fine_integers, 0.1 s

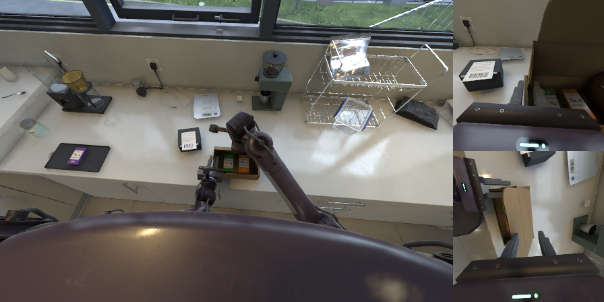R 495 -12 257, 34 -1 -94, 94 -1 34, 41. L 486 95 109, 96 -4 -27, -5 -100 -4, 20. Base. Camera 121 6 839, 49 4 -87, 8 -100 0
49482,-1210,25707,20365,20204,3464,4055,48597,9536,10928,25016,-944,18960,1970,0,0,0

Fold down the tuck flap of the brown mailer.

49470,-1189,25675,20365,20196,3477,4070,48604,9465,10946,25009,-942,18974,0,-1,12,1
